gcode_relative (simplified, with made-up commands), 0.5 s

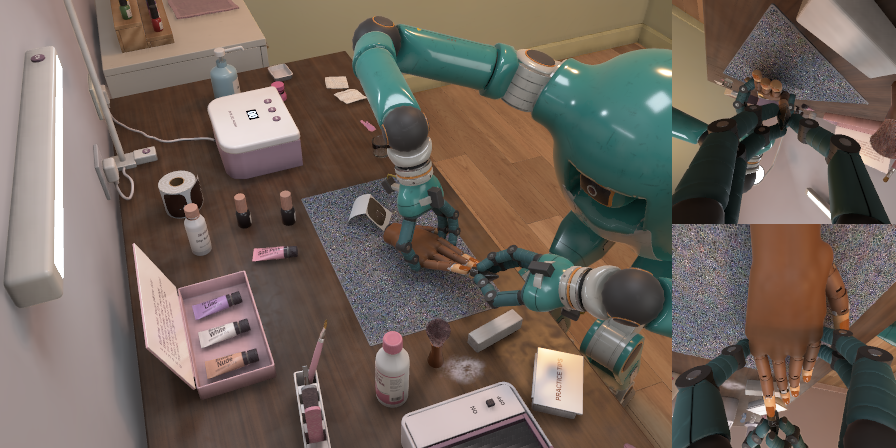R 520 -108 46, -3 27 -96, -100 -10 0, 69, tips 0 -44 145, 12 41 146, -12 44 146. L 532 21 96, 8 -89 -46, 93 23 -29, 4, tips 0 13 146, 12 -13 147, -12 -4 144. Camera 1111 417 818, -44 -60 -67, -77 63 -5

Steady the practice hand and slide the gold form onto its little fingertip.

T1 G91 G1 X0.0 Y0.0 Z0.0 A0.0 B0.0 C0.0 S54.2
T2 G91 G1 X2.3 Y-15.2 Z-7.2 A0.3 B0.4 C0.5 S5.6
T2 M100 (thumb) 0.0 7.1 2.0
T2 M100 (index) 0.0 -10.1 4.3
T2 M100 (middle) 0.0 -1.3 0.2
